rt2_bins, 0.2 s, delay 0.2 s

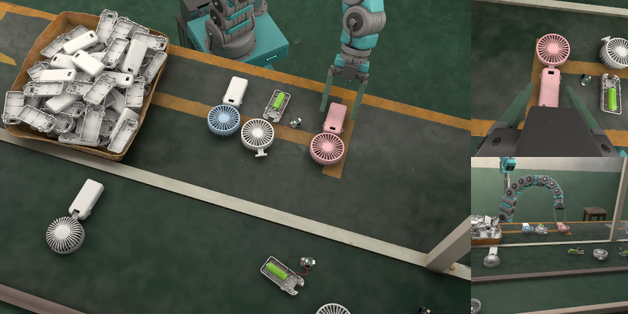R 608 30 796, 40 -39 -83, -70 -71 0, 66. Camera 1127 -519 1922, -41 20 -89, 46 89 -1

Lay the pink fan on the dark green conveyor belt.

0 128 128 125 128 128 128 44
